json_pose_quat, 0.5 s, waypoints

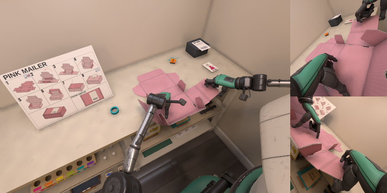R 483 -319 47, 33 9 -94, 90 27 34, 30, tips 16 16 107, 16 78 108, 6 44 74, -10 40 66, -21 39 60. L 556 -77 11, -10 -13 -99, -69 73 -3, 75, tips 15 16 120, 15 -104 124, 6 -44 74, -10 -40 66, -21 -39 60. Base. Camera 226 261 678, 54 -33 -77, -57 -82 -5
{"right": {"position": [0.483, -0.319, 0.047], "rotation": [0.104, 0.588, 0.790, 0.137], "gripper": 0.030, "thumb": [0.016, 0.016, 0.107], "index": [0.016, 0.078, 0.108], "middle": [0.006, 0.044, 0.074], "ring": [-0.010, 0.040, 0.066], "little": [-0.021, 0.039, 0.060]}, "left": {"position": [0.556, -0.077, 0.011], "rotation": [0.072, 0.368, -0.926, 0.043], "gripper": 0.075, "thumb": [0.015, 0.016, 0.120], "index": [0.015, -0.104, 0.124], "middle": [0.006, -0.044, 0.074], "ring": [-0.010, -0.040, 0.066], "little": [-0.021, -0.039, 0.060]}, "base": [0.000, 0.000, 0.000]}

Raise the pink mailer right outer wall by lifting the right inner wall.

{"right": {"position": [0.496, -0.253, 0.099], "rotation": [0.057, 0.443, 0.887, 0.117], "gripper": 0.029, "thumb": [0.016, 0.016, 0.106], "index": [0.015, 0.077, 0.108]}, "left": {"position": [0.553, -0.074, -0.008], "rotation": [0.082, 0.367, -0.926, 0.021], "gripper": 0.060, "thumb": [0.011, 0.015, 0.119], "index": [0.017, -0.091, 0.127], "ring": [-0.010, -0.040, 0.065]}}
